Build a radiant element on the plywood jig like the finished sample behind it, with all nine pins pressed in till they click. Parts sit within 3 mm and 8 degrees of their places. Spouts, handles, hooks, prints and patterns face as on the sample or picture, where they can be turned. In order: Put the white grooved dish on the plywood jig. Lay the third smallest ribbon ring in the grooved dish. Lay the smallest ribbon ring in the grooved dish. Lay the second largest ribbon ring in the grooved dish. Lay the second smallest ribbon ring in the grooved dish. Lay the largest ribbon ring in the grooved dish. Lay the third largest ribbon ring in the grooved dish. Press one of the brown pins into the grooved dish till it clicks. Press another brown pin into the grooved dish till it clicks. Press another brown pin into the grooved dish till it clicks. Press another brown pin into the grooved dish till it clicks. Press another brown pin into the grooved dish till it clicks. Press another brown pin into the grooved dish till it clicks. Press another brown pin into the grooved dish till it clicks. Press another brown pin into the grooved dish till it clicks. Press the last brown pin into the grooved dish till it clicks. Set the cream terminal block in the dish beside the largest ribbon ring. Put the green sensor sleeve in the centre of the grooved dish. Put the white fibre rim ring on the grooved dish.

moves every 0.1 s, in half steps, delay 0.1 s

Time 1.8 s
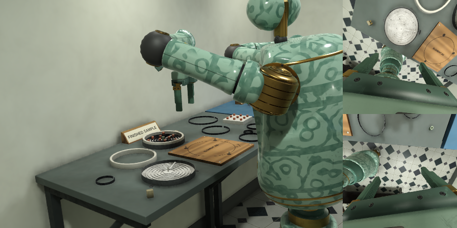C514 R634590677499600500538500593110e563539662 L506574577500600499538501593110e489517507

hold
R500494500 L502494500e504490500
R502484500e502482496 L502482498e512466498
R502470498e504466494 L504466498e520444496
R502456498e504456492 L504454498e524436496
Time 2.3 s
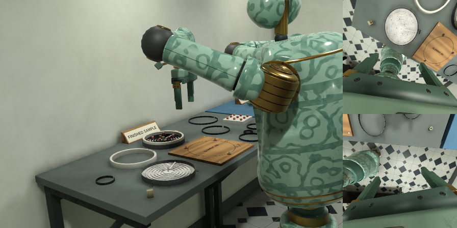C514 R634588677499600500538500593110e564538661 L506571577500600499537501593110e490514507

R502454498e504456492 L502454498500500502500e522442496
R500462500500500502500e504462492 L498460500e516454496
R500464500e504464492 L500464500e512458498
R500460500e502460490 L502458500e514454498
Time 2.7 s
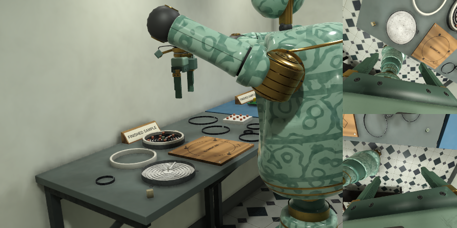C514 R634579677499600500538500593110e564528660 L506562577499600499538501593110e494501506

R502454498e502456490 L502454498e514450498
R502454498e502456490 L500456498e514452498
R500456500e500458490 L500458500e512454498
R498458500e500458490 L500458500e512454498
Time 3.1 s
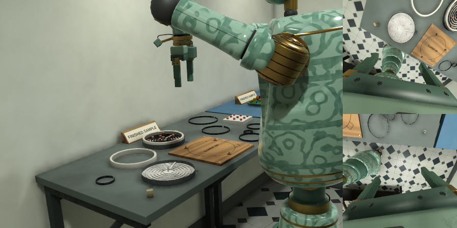C514 R634569677498600500538500593110e565519658 L506552577499600499537501593110e498491505

R500458500500500498500e500458490 L498458500e512456498
R500464498e500466492 L498466500500500498500e508462500
R500478500e500476494 L500480500e504472500
R500492500e500490496 Le502486500
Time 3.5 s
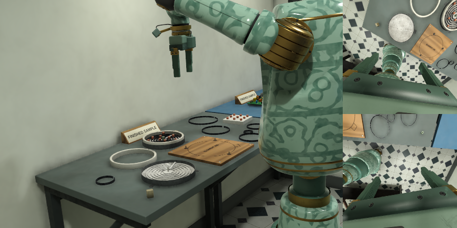C514 R634561677499600500538500593110e565511655 L506545577500600499538501593110e500482505

hold
hold
hold
hold
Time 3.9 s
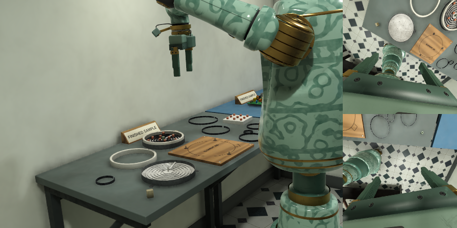C514 R634561677500600500538500593110e565510655 L506545577500600499538501593110e500480506

B501499500
B503495498
B507489495
B512482493
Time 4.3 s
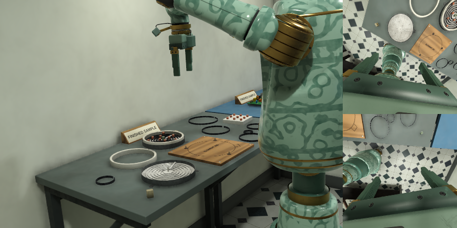C514 R634560678500600501538500592110e565509656 L506544578500600500538500593110e500480507

B517476491
L498500504 B521471489
L498500502 B523466486
B525463485
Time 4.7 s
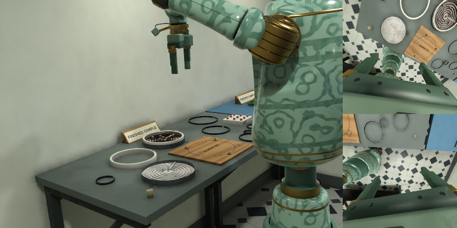C514 R635561690499600501541500591110e566509668 L504544594500600499541500591110e497480521

B527461484
B528459484
B528459484
B527460485
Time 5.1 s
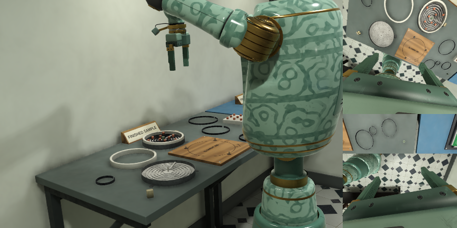C514 R639561708499600501545500589110e568509690 L503545619500600499545500589110e492480545

B526462485
B523466486
R500498498 B520470488
B517475491
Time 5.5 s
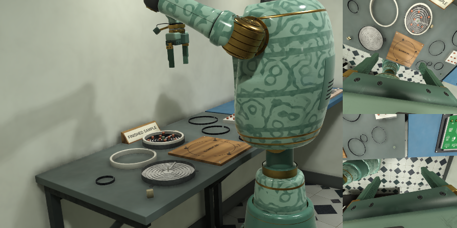C514 R643561725499600500549500587110e572509710 L503545642500600499549501587110e489480569

B513481493
B509488495
hold
hold
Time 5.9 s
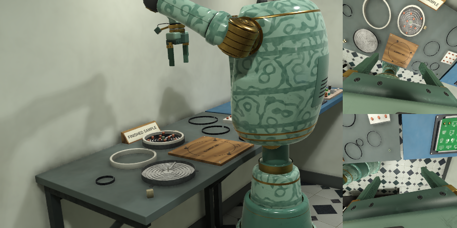C514 R644561733499600500551500586110e573509721 L503545653500600499550501586110e488480582

hold
hold
hold
hold
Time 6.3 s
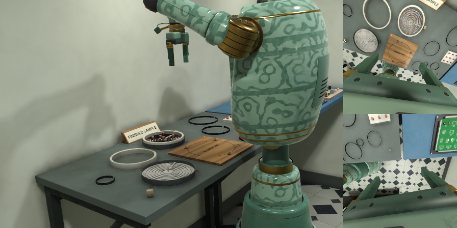C514 R644561733499600501551500586110e573509721 L503544652500600499550500586110e488480582

R502498498
R508496494500500498500
R518492490498502494500
R530488486498502490500
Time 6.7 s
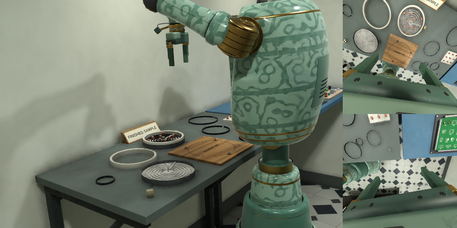C514 R645560732501600500551499586110e574509721 L503544652500600499550500586110e488480582

R540484480496502486500e514520508
R548478472494504484500e518526510
R556470466494504480500e520526510
R562462462494504476500e522528510
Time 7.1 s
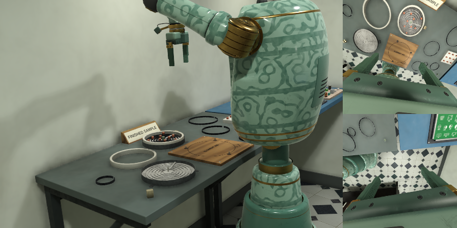C514 R654556727511599497553497585110e577513723 L503544652500600499550500586110e488480582

R564454460492504472500e526534510
R562444460490504470500e528538510
R556434462490502468500e526538508
R548428470490500464500e526542506
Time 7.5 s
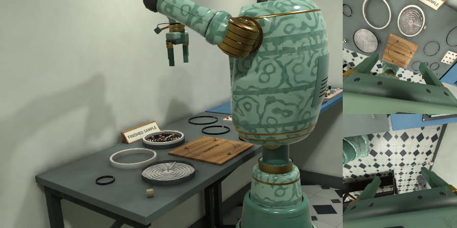C514 R667546719531595490554491584110e582519725 L503545652500600499550501586110e487480582

R534424486490496462500e516546500
R516422506490490460500e506550494
R498424526490484460500e496554488
R480430544488480458500e490562482
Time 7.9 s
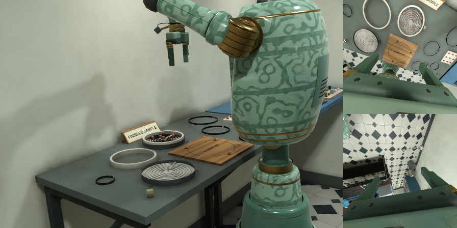C514 R673529717557581486546483587110e586528725 L503544652500600499550501586110e488480582

R464436556486476458500e490568478
R450442564484474458500e492574472
R436452568484472456500e496576468
R424466570482468456500e498580460
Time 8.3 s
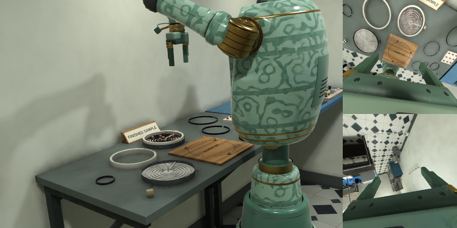C514 R665516730581558491524482595110e584543720 L503544652500600499550501586110e488480582

R412482570478466456500e504584454
R400498568474466456500e512584450
R390520564472464454500e520588442
R386544558468462454500e528588434
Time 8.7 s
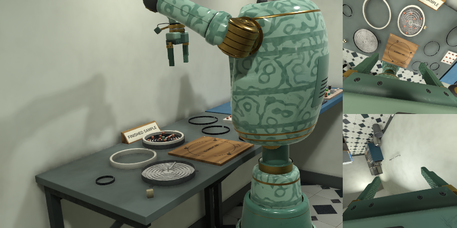C514 R645513745596527506495496600110e584560711 L503545652500600499550501586110e488480582

R384570548466462456500e536582426
R384596536462462458500e544578420
R388620520458464458500e552574412
R398642502454464458500e560566406
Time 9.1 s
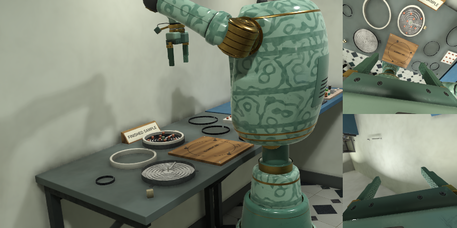C514 R619529755595500530471528592110e592578695 L503545652500600499550501586110e488480582

R410662478452464458500e568558396
R426676456450464458500e576546394
R432664450452458452500e592530410
R416592480474444446500e602504470
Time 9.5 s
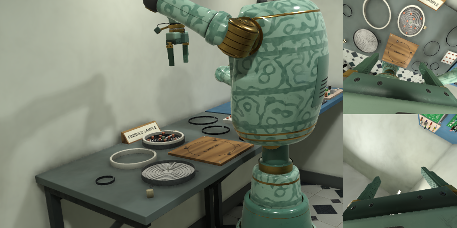C514 R600564749580486558465567565110e606591674 L503545652500600499550501586110e488480582

R394498524502430446500e594476544
R380448544516426450500
R372446534518426450500
R370464514516424446500
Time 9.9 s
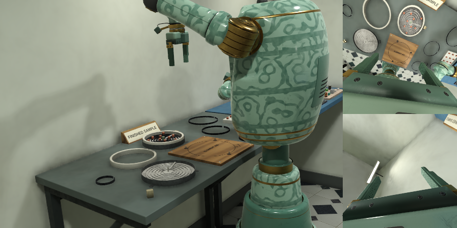C514 R577564753533460586468581550110e625588677 L503544652500600499550501586110e488480582

R378492496512426444500e564418600
R394514482506424450500e558404596
R424524474494422472500e554396586
R454516468480422500500e546396572
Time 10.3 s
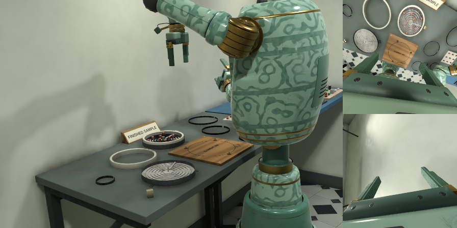C514 R553564751469454583475588539110e638572697 L503544652500600499550500586110e488480582

R474502464466428522500e536404558
R484494464456436532500e524412546
R488494462450442532500e516420538
R488500456444444528500
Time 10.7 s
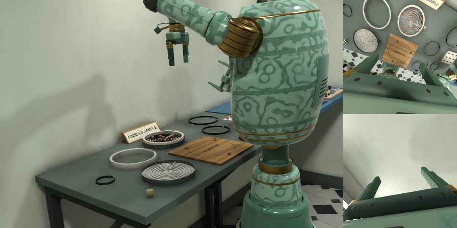C514 R548566743435466568450586496110e646552710 L503544652500600499550501586110e488480582

R486508446440446520500
R480520432440444508500
R480540408440438490500
R494566388446436466500
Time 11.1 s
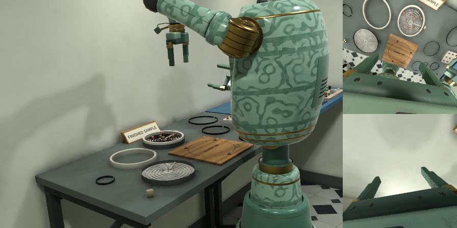C514 R544569730413484547455567441110e647535717 L503545652500600499550501586110e488480582

R516584388462438446500e476404524
R534582410490444438500e484418512 Le500500500
R538568444524450440500e490436504
R532554474550450448500e498450500
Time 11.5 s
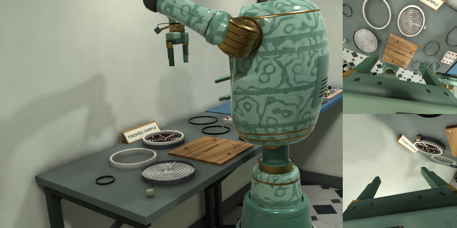C514 R548586709404527507511560421110e643516721 L503545652500600499550501586110e488480582

R528544492564444456500e504464496
R526536504568440462500e502472496
R530530512568440466500e502474496
R536526518562442468500e506478494
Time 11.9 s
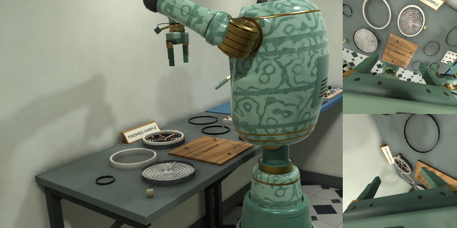C514 R554595708418557491557576469110e643508721 L503545652500600499550501586110e488480582

R542522522556442468500e510482492
R544516524550442470500e508480490
R548512528546444470500e510482492
R550508530540446470500e508484492
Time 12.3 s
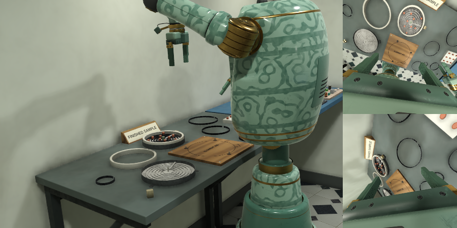C514 R563600713438578488573562528110e645503719 L503544652500600499550501586110e488480582

R552504530536448472500e508484492
R552500530530450474500e508486492
R552496530528452474500e508488492
R550492528524454474500e508490492
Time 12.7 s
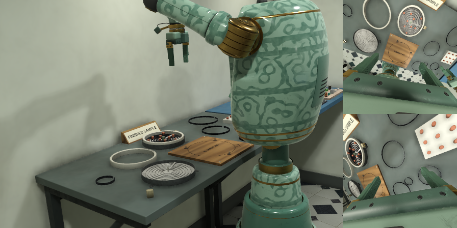C514 R574601719460591490564536568110e647500718 L503544652500600499550501586110e488480582

R548490528520458476500e508490492
R544488526516462478500e510492492
R542488522514464478500e508494494
R540486522510468480500e508494494
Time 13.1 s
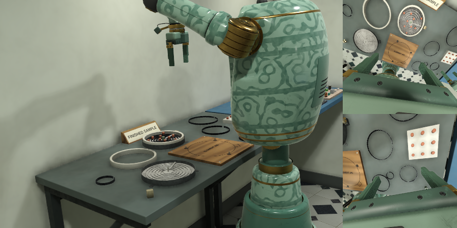C514 R584599725478597495544515589110e649497716 L503544652500600499550501586110e488480582

R536486520508472482500e508494494
R532488516508474484500e508496494
R530488514506478486500e506496494
R526488512504482488500e504496496
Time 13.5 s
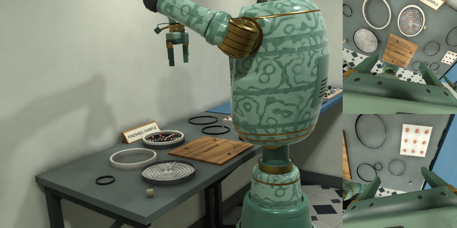C514 R592596729492600498525504597110e650496714 L503545652500600499550501586110e487480582

R520490510504484490500e502500498
R516492508502486492500
R512494504502490494500
R508496504
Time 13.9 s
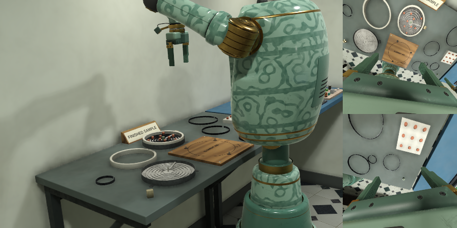C514 R596594731499600499514501599110e651495714 L503545652500600499550501586110e488480582

R504498502500498498500
hold
hold
L496518482500500500460
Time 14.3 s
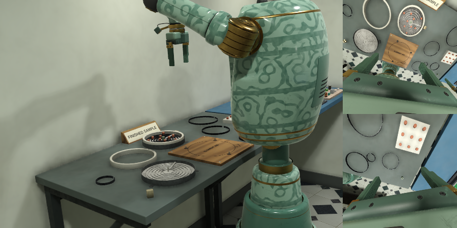C514 R597594732500600500512500599110e651495713 L503545652500600499550501586110e488480582

L490538460500502500460
L486558440500504500460
L482572428500504500460
R500498498 L482580424500502500462
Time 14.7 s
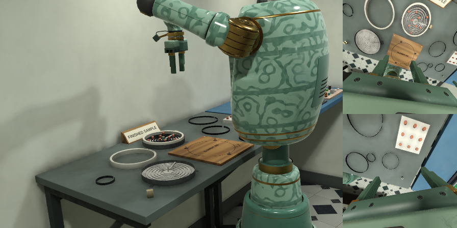C514 R597594732500600500512500599110e651495713 L501554643500600499552501585043e483483576

L482580422500502500500
L482580422500504500500
L480580420500504500500
L480578422500504500500
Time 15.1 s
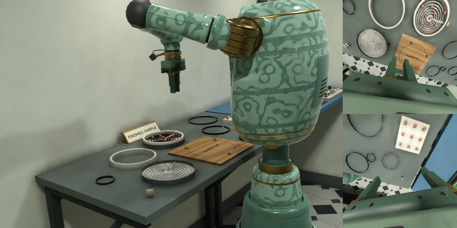C514 R597594732500600500512500599110e651495713 L497572626500600500554500584020e475492563

L482580422500504500500
L482580422
L482580420498504500500
L480580420
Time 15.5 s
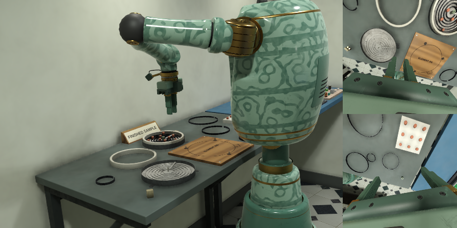C514 R597594732500600500512500599110e651495713 L493589609500600500556500583020e470504549

L480580422500504502500
L482582424500504502500
L482584426
L484588432500502500500
